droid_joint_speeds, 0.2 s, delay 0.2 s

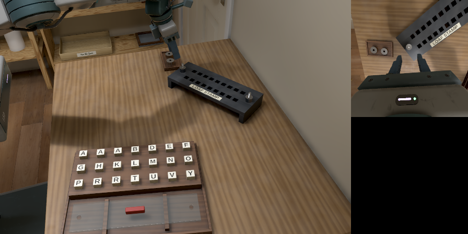R joints -144 -63 -113 81 -69 62 39, 718 -7 131, 26 0 -97, 0 -100 0, 42. Torso joints 557. Camera 448 -896 697, 21 70 -68, 95 -31 -2

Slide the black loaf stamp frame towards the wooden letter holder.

[-0.34, -0.26, -0.08, -0.77, 0.11, 0.46, -0.37, 0.62, 0.000]
